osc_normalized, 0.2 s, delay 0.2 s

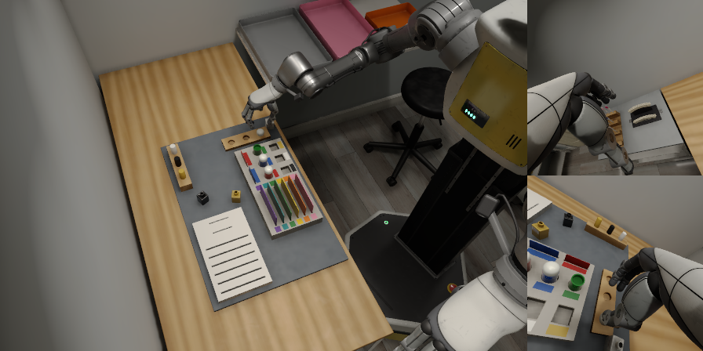R 373 -560 115, 3 3 -100, 88 -47 2, 43, tips 14 22 134, 26 80 136, 7 80 136, -11 43 71. L 647 222 557, 0 0 -100, -100 0 0, 104, tips 9 10 133, 25 -112 135, 7 -113 135, -11 -113 131. Base. Camera 920 198 1156, -34 -46 -82, -81 59 0

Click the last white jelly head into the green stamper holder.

[-0.011, -0.015, -0.179, -0.011, -0.003, -0.006, 0.18, 0.000, 0.000, 0.000, 0.000, 0.000, 0.000, 0.000, 0.000, 0.000, 0.000, 0.000, 0.000, 0.003, 0.000, -0.001, 0.000, 0.000, 0.000, -1.00, 0.000, 0.000, 0.000, 0.000, 0.000, 0.000, 0.000, 0.000, 0.000, 0.000, 0.000, 0.000, 0.000, 0.000, 0.000]
